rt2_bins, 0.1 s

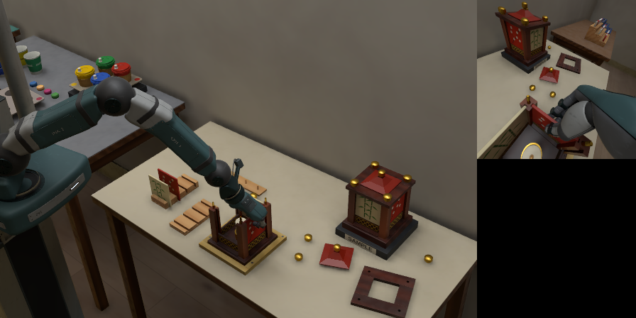R 557 403 137, -26 36 -89, 95 -4 -29, 3, tips 16 35 125, 25 54 126, 6 53 126. Base. Camera 1315 -737 1361, -46 66 -59, 84 53 -7

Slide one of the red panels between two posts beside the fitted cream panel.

0 128 128 128 128 127 127 254 128 124 129 129 130 128 128 129 128 128 128 128
